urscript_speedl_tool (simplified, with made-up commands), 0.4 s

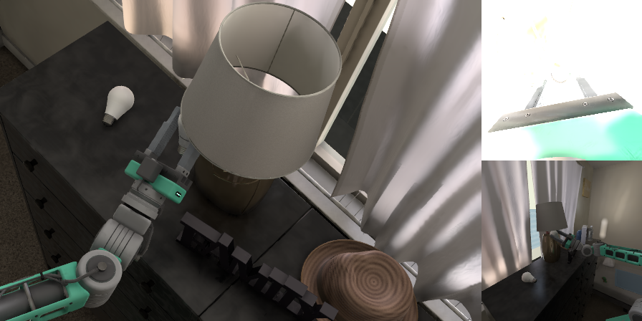R 67 1001 632, 45 -36 82, -74 36 57, 57. Camera 1271, 14 87 48, 99 -16 0

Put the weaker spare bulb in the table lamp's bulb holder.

speedl(in_tool([-0.034, -0.063, 0.071, 0.07, -0.39, -0.04]), a=5)
rq_move(135)
